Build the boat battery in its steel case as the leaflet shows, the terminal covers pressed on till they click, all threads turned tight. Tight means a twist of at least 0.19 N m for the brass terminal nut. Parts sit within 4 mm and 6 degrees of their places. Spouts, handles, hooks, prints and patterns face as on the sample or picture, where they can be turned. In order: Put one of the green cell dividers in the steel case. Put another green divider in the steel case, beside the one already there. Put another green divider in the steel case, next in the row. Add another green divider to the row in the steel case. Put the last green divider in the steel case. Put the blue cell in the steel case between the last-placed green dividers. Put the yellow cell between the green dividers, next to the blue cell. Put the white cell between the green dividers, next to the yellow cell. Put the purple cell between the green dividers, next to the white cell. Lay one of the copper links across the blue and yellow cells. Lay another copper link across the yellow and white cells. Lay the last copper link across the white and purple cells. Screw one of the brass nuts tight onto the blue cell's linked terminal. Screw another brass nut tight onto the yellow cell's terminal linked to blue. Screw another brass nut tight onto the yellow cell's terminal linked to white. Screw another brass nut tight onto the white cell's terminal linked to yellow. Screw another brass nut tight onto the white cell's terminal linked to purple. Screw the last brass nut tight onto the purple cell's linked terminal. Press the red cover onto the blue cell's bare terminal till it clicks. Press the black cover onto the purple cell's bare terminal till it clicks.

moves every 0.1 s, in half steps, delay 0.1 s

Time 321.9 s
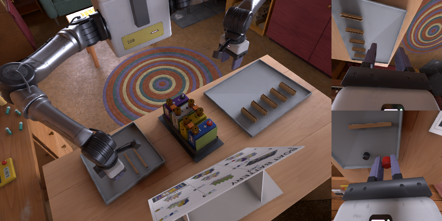C553 R439681322500600500570500429020e373611366 L546652418500600500443500582047e589604487

R592466545500480500500e560472493
R592466545500478500500
R592466545500478500500
R592464545500480498500
R592464545500480498500
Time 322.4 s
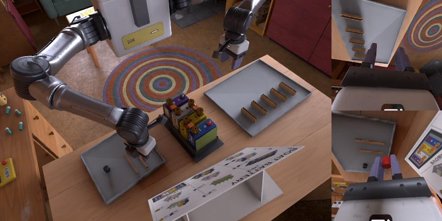C553 R464671334499600499583500444020e389605364 L546652418500600500443500583047e589604487

R592466545500478500500
R592466547500478500500
R592466547500480500500e579480512
R592468545500480500500
R594472545500478500500
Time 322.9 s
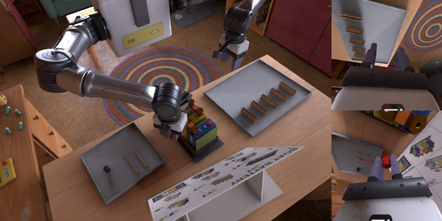C553 R489662346500600499592500461020e409601365 L546652418500600500443500583047e589604487

R594484547500478500500
R594494547500478500500
R588504544500480500500
R579514538500482498500
R557522527500488498500
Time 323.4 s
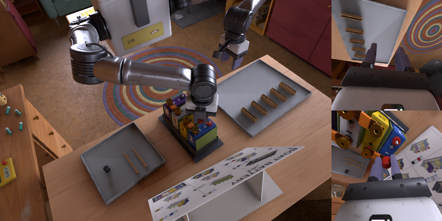C553 R514660358499600500598501480020e432601371 L546652418500600500443500582047e589604487

R532524515500492500500
R513516506
hold
hold
hold
R500500500
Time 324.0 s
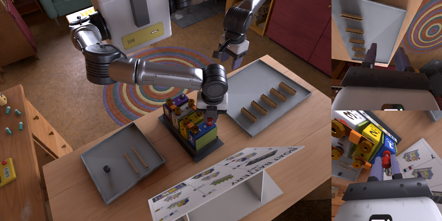C553 R520664361500600500599500485020e441605374 L546652418500600500444500583047e589604487

R500502500
R500508500
R500516498
R500520498
R500522500
R500520500
